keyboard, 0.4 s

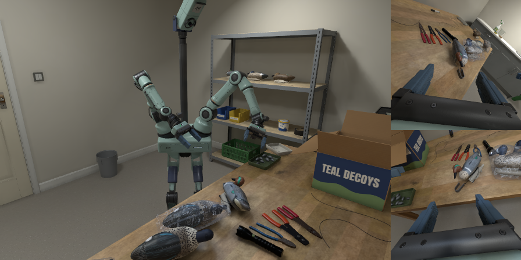R -12 459 1203, 68 57 -46, -62 11 -78, 81. L 319 480 1250, -30 34 -89, -91 -38 16, 91. Camera 1430, 0 31 95, 100 1 0

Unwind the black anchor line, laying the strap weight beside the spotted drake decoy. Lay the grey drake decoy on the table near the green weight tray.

R> d65 f37 s20 i2 e12 j7 x8 L> a17 f25 s56 i10 e1 j11
